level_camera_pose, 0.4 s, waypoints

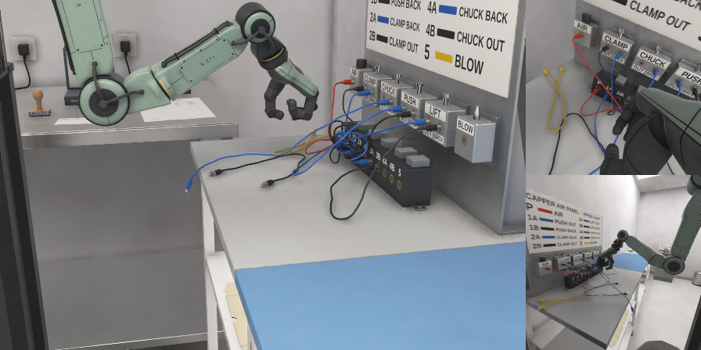R 53 350 1440, -19 96 22, 96 13 26, 7, tips 22 37 129, 24 75 131, 8 52 90, -13 48 80. Base. Camera 477, 0 32 95, 100 1 0
R513587610481596522596513526007t500500500i500500500m500500500r500500500 B500500500

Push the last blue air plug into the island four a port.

R498594612470595508559512580007i500500501m499500500
